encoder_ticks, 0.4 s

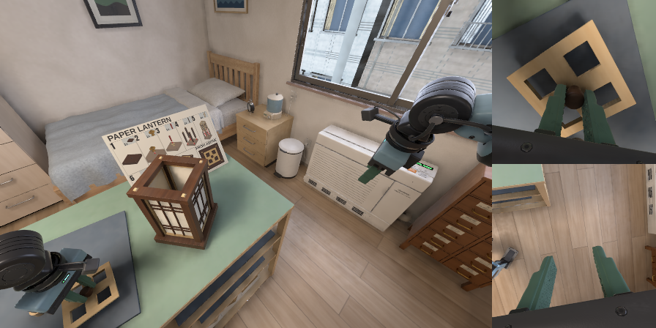R joints 129 64 -106 114 -91 81 4, 476 -328 284, 25 -1 -97, 69 -70 19, 44. L joints 111 88 -125 130 69 -67 131, 286 400 68, 0 0 -100, -100 10 0, 20. Torso joints 479. Base. Camera 147 -2 608, 75 -2 -66, -2 -100 0
3514,2772,846,3340,1016,2969,2096,44,3311,3046,626,3529,2834,1286,3540,20,479,0,0,2048

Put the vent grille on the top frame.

3514,2772,846,3340,1016,2969,2096,44,3322,3061,644,3543,2852,1259,3532,0,479,0,0,2048
